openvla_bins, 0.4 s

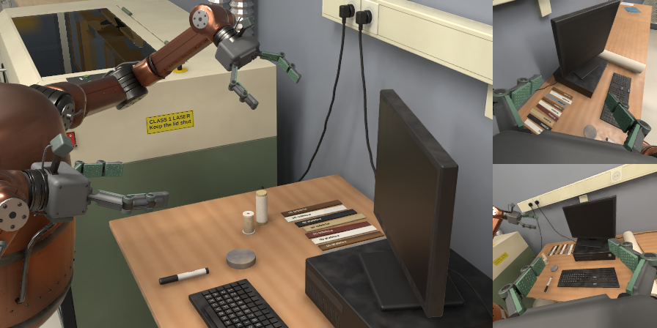R -173 33 1185, 77 -4 64, 61 32 -72, 138. L 77 -172 1709, 65 72 -23, -71 48 -51, 138. Camera 994, -3 -91 -41

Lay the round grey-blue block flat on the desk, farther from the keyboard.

127 99 115 128 128 128 255 128 128 128 128 128 128 255
